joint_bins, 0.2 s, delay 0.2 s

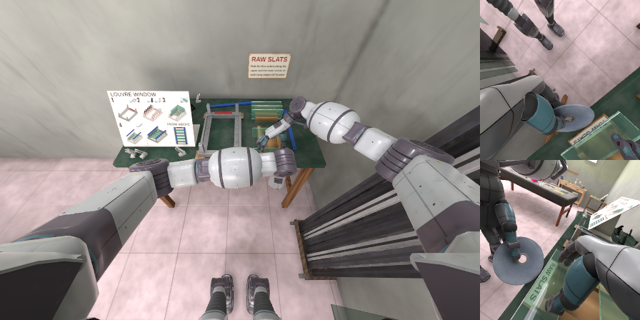R joints 68 36 -73 67 108 -75 -74, 674 -172 49, -20 0 -98, -12 99 2, 88, tips 24 2 153, 34 111 155, 10 111 153. L joints 59 13 -85 103 36 -82 -105, 537 -182 42, 77 -25 -58, 59 -3 80, 0, tips 20 -46 153, 34 -65 155, 10 -64 153. Torso joints 556. Base. Head 0 54. Camera 111 2 727, 58 0 -81, 0 -100 0

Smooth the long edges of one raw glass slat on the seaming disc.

129 128 128 129 128 128 128 182 128 128 128 128 128 128 128 128 128 126 133 131 133 128 127 125 0 128 131 129 128 127 129 128 127 129 127 128 128 128 128 128
